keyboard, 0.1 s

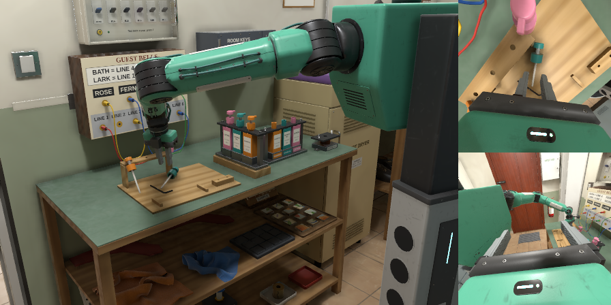R 432 76 1442, -80 7 -60, -60 -4 80, 110. L -241 499 1372, 7 98 19, 94 -1 -34, 26. Base. Camera 594, -1 32 95, 100 2 0

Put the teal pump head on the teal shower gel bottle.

L> a1 f5
